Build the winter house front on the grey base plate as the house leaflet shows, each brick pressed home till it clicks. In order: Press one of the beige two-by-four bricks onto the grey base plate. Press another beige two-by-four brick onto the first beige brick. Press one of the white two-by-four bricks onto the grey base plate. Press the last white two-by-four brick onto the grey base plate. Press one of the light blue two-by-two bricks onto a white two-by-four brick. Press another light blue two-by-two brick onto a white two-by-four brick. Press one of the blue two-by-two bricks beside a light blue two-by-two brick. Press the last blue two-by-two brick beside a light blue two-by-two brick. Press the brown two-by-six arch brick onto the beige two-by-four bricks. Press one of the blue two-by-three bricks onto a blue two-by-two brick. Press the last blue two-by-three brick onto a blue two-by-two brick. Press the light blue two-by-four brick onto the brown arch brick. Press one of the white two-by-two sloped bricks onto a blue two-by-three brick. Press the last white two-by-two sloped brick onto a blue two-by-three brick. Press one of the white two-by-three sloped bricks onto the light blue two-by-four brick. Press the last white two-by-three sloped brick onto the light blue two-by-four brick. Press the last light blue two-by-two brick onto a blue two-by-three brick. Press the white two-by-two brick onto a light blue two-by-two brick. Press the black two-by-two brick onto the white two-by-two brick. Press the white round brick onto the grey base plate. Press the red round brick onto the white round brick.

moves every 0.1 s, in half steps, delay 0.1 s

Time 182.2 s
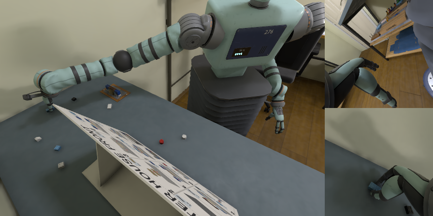C543 R366619382478596483439500579007t512525605i513553606m505537562e454579410 L650680398500600501488499599081t513510603i518411604m503410605e649598484

Rt500501500i500496500
Rt501505499i501494498
Rt501511497i502489496m500500497
Rt501515495i502487494
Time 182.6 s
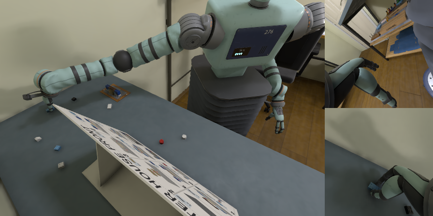C543 R366619382478596483439500579005t513526605i513550606m505537562e454579410 L650680398500600501488499599081t513510603i518411604m503410605e649598484

Ri502488495
Rt501516495i502486495m500500497
Rt502515495
Rm500500497
